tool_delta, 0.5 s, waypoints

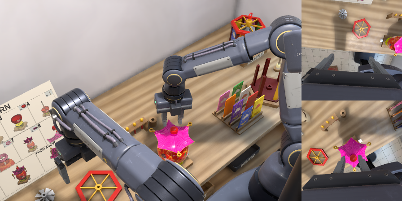R 62 934 803, 0 100 1, 98 0 18, 40. L -177 819 553, 0 100 0, 77 0 64, 110. Base. Camera 1160, -1 72 69, 100 1 0

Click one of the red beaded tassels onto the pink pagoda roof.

R610443515500500547484 L501500500500500500500 B500500500
